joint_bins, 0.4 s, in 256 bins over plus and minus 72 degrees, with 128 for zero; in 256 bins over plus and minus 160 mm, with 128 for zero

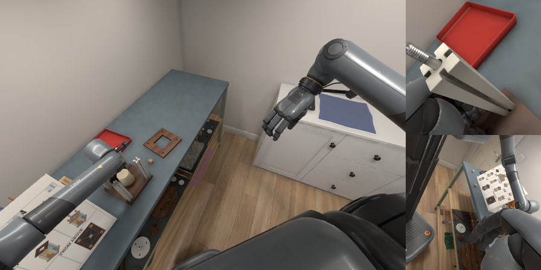R joints -17 81 27 113 124 -98 -78, 370 -400 323, -1 0 -100, -17 99 0, 64, tips 17 6 124, 27 87 125, 6 87 125, -16 87 121. L joints 35 40 -55 84 32 -77 85, 588 213 45, -26 -14 -96, -77 -57 29, 6, tips 17 -35 124, 25 -58 125, 6 -56 124, -13 -53 121. Torso joints 820. Base. Camera 123 -27 722, 61 -23 -76, -35 -94 0

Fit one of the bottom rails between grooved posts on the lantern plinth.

128 128 128 128 128 128 128 170 128 128 128 128 128 128 128 128 128 128 128 128 128 128 128 128 128 128 128 40 128 134 129 128 123 128 128 123 128 127 121 128 128 128 128 128
